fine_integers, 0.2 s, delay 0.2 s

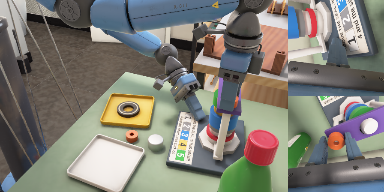R 682 -168 1059, 0 0 -100, 20 98 0, 40. L 617 -17 876, 61 -58 -55, -40 38 -84, 0. Base. Camera 644 -693 1418, -23 78 -58, 96 28 -1
68212,-16842,105895,3134,31249,2,4005,61729,-1702,87586,-9775,22723,-12308,0,0,0,0

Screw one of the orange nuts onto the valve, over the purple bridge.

68448,-16811,105713,-10577,29563,18,4005,61722,-1624,86674,-9865,22879,-12120,3,-16,3,0
